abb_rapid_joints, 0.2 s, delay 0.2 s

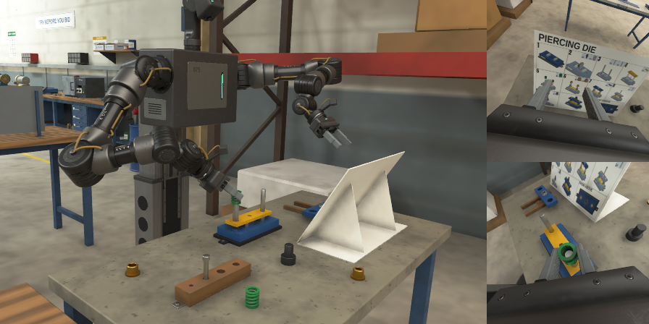R joints 13 48 -23 127 -60 -18 -120, 424 -183 145, 36 69 -62, 89 -46 0, 31. L joints 98 37 -108 128 -69 -57 -8, 582 216 280, 82 -7 -57, -8 -100 0, 60. Torso joints 832. Camera 1187 -1156 506, -59 78 -21, 79 61 4
T_ROB_R: MoveAbsJ [13.3,47.9,-22.5,127.4,-59.6,-17.6,-119.8], vmax, fine, tool0;
T_ROB_R: g_MoveTo 31.1;
T_ROB_L: MoveAbsJ [98.2,36.9,-107.7,128.4,-69.2,-57.3,-8.2], vmax, fine, tool0;
T_ROB_L: g_MoveTo 59.9;
Set_torso [832.2];

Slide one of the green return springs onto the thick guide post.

T_ROB_R: MoveAbsJ [8.3,45.0,-23.4,120.2,-54.8,-17.7,-131.1], vmax, fine, tool0;
T_ROB_R: g_MoveTo 20.2;
